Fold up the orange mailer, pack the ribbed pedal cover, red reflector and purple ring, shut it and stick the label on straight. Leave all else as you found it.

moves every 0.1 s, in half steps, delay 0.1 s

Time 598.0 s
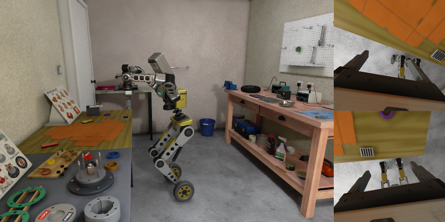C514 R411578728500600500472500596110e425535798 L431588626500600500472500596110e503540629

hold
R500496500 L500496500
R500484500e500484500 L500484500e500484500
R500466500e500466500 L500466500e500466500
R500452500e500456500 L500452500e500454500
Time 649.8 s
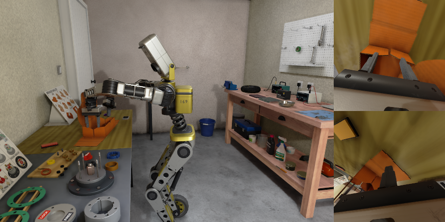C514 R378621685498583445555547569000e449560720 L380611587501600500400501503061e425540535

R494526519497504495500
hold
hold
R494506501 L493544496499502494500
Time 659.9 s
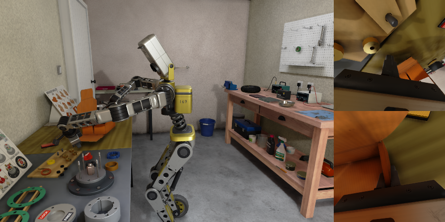C514 R375624645449586495503508600009e437551705 L372626544502582558445453569000e441565504

L501496533502502500500e493490505
R500508502503500497500 L499486531510506502500
R500510500509500496500 L500478529517510508500
R500510498511500496500 L502466537518516520500
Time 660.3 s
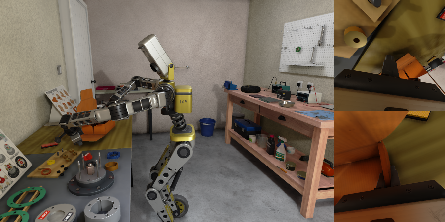C514 R375624645449586497503505600009e437551705 L372624549502579561447449568000e440564504

R501508496509500498500 L502458546512520531500
L501450541497522540500
L500444539481524547500
R500508498 L501440543468522550500
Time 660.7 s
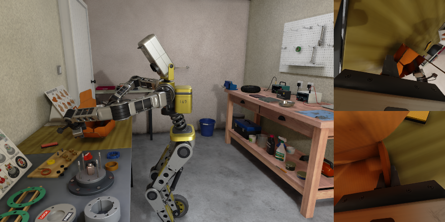C514 R375624645449586502503499600009e435550702 L373614558492577563472437573000e444562501

L502442548458518550500
L502446556453514547500
L502450566450510542500
L504462577452506532500
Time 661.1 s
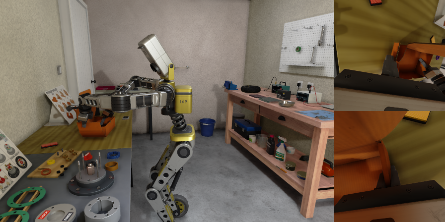C514 R375624645449586502503500600009e435550702 L373602568469587539502459591000e445552499

L503472580456500525500
L504486583463498519500e445454584
L504498577472500514524e454466580
L498510545e473488547
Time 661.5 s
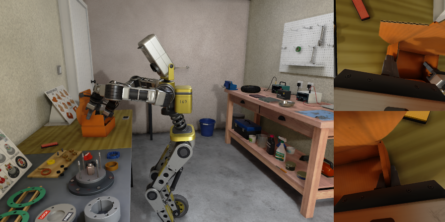C514 R375624645450586502503500600009e435550702 L374596587452587511507492599009e433540517

R500508498500502498500 L493520513502502500540
L494536499509504498536
L495546497510506500529
L496552499
